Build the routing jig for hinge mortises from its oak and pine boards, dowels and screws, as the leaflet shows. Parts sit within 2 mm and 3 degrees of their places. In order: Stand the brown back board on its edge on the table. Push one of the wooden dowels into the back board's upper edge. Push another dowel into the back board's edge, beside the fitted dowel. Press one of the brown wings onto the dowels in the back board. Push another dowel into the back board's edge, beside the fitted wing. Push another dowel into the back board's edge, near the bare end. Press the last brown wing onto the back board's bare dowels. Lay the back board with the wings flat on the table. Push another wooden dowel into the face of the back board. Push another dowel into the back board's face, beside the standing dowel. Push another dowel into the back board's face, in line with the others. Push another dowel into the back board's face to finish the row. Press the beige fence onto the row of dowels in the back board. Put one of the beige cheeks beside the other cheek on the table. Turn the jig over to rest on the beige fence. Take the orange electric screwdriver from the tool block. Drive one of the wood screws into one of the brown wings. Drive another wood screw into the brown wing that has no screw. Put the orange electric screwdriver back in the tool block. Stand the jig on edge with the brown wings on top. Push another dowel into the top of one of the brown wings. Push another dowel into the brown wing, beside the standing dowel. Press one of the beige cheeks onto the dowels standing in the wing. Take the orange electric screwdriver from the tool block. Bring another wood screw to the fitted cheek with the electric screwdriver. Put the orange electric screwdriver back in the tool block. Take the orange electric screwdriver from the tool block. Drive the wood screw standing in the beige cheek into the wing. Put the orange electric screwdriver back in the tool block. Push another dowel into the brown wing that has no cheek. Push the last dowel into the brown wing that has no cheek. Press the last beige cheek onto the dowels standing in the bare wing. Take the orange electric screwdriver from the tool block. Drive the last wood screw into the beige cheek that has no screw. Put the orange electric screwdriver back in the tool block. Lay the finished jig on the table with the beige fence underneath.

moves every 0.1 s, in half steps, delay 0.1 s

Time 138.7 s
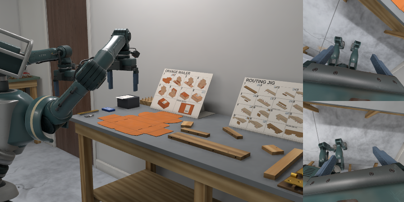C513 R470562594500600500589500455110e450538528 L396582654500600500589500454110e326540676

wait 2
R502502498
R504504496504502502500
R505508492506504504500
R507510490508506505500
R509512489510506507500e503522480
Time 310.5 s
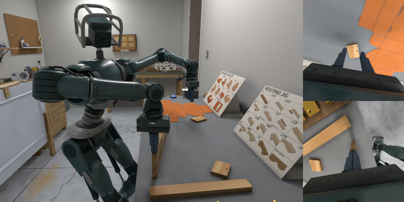C515 R501589406502600499402502518000e431523381 L561582543500600499493501600040e519514604

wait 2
R500536503
R500520503
R500512503
R500510503
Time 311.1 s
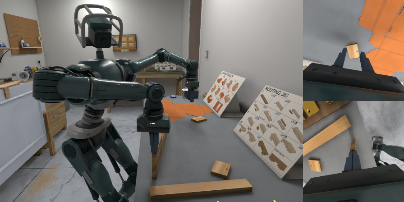C515 R501589406501600500402501518000e431524381 L561582543500600500493500600040e519514604

hold
hold
hold
R501486504500502500540
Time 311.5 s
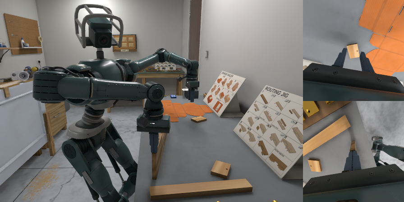C515 R501589406501600500402501518000e431524381 L561582543500600500493500600040e519514604

R502462509
R507440528e509470508
R511438551
R516454575
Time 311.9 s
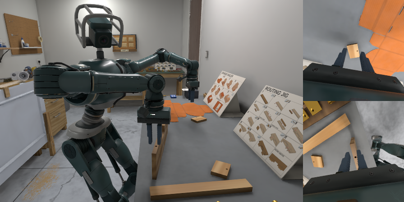C515 R502580410501600500402501519025e432521381 L561582543500600500493500600040e519514604

R518474591
R521484597
R521486597e562468531
R519488598502498499500e562466537
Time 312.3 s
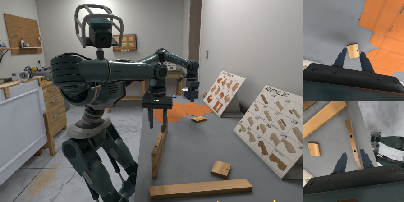C515 R506575429500600499402501519040e442514386 L561582543500600500493500600040e519514604

R518494594
R515516578
R512538555
R506548529
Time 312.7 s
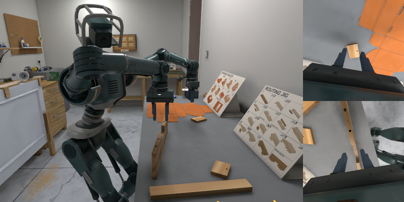C515 R509576446501600499402501518040e455509394 L561582543500600500493500600040e519514604

R502544512
R500528500
hold
hold
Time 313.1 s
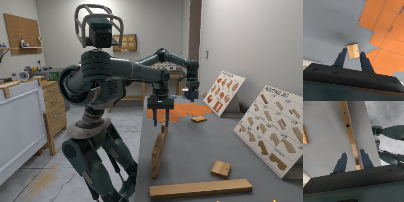C515 R509583449501600500402501518040e459512395 L561582543500600500493500600040e519514604

R500500500
R500504500
R498526501
R498554501498500501500
R498574501e519524505
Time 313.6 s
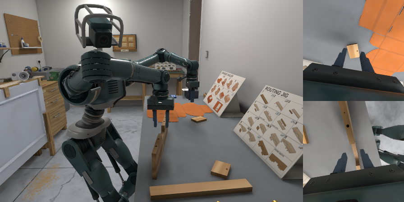C515 R509585449501600500402501518040e460513395 L561582543500600500493500600040e519514604

R500580500
R500570500501500502500
R500554500
R500530500
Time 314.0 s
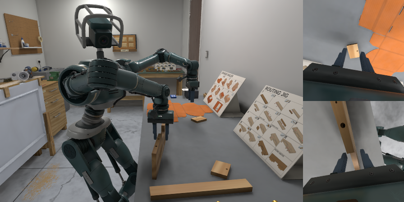C515 R509599449500600499402500518040e464519396 L561582543500600500493500600040e519514604

hold
hold
R498500501500500500460
hold
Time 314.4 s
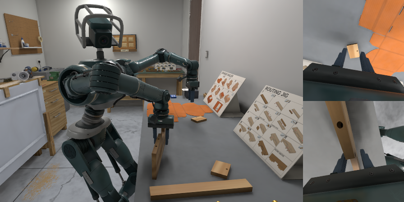C515 R509604449499600500402499519040e465521396 L561582543500600500493500600040e519514604

R500500500
hold
hold
hold
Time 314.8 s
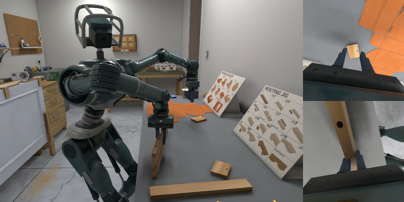C515 R509604449499600500402499519016e465521396 L561582543500600500493500600040e519514604

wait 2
R499474498 L491484479496496498540
R499448498503504500500 L480466457490494498540
R499428493513510503500 L469448437486492496540
R495422481522518508500 L466440427483488496540
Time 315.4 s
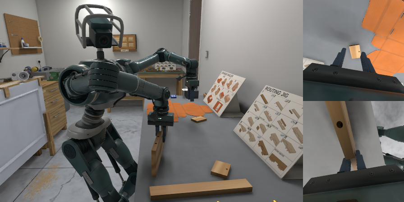C515 R509600449499600500402499520016e463519395 L559579539501600497491503600049e519513604

R490422454527526511500e433494462 L462436420481488495540
R485428429530530514500e423502460 L461436418481488495500
R484436415530532517500e423510463 L461436418482488497500
R485438413529532520500e436512473 L462434417482488497500
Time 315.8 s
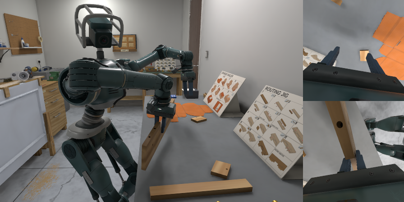C515 R507584440493598519407486534016e450518388 L552566523506599484482517597085e519507600

R495436429529530523500e466506487 L462434417480488498500
R508434457529528523500e496500498 L462440420480488498500
R531454519528528524500e536498512 L470468423480488498500
R547478575527526527500e564500525 L480500428483490498500
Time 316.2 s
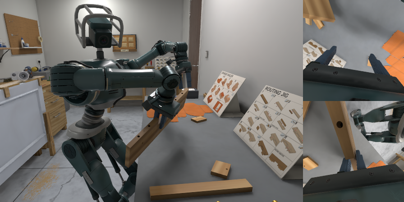C515 R506571425485589542420464548016e442520384 L544552505510595472474530592098e518500593

R552494607527524530500e579506533 L494528448489494499500
R552496610526524528500e575512534 L503536472494498499500
R552494610527524530500e573516538 L503524487
R552494610527522530500e574522542
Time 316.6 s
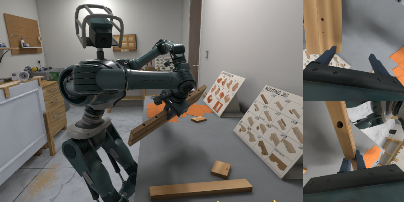C515 R516568444477575562441439553016e456521390 L542555493512593465470538588098e521499587

R552494610527520532500e574528548
R551494608527518532500e569530552
R547494601524516532500 L498500501
R544494594521514529500
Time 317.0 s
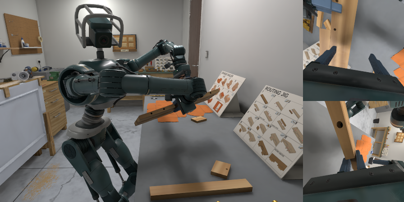C515 R527567466472556578466418546016e471526400 L542557493513593464470538588098e521500586

R536494574518512524500
R526494556515508518500 L500500500
R514496530509504511500
R505498512
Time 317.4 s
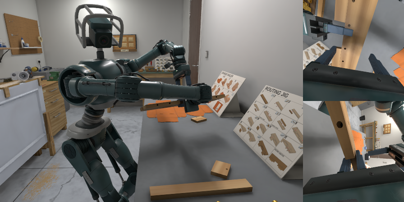C515 R534566481470541586485409538016e481533410 L542557493513593464470538588098e521500586

hold
hold
hold
R499498498502500499500 L502516499497500503500
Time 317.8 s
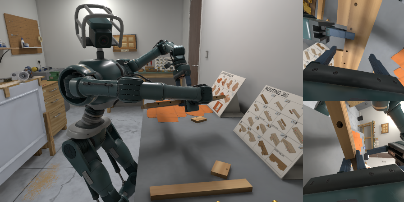C515 R535566484469538587488408536016e482533411 L542557493513593464470538588098e521500586

L505534496495500504500
L507546489e511512491
L507546484
L504540483
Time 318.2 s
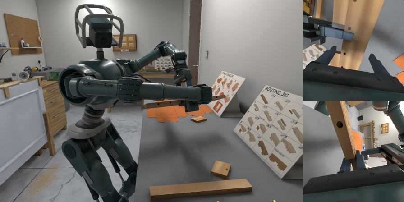C515 R535566484469538587488408536016e482533411 L543564491511592462470539587098e523502586

L503532487
L502516493
L500506497
hold
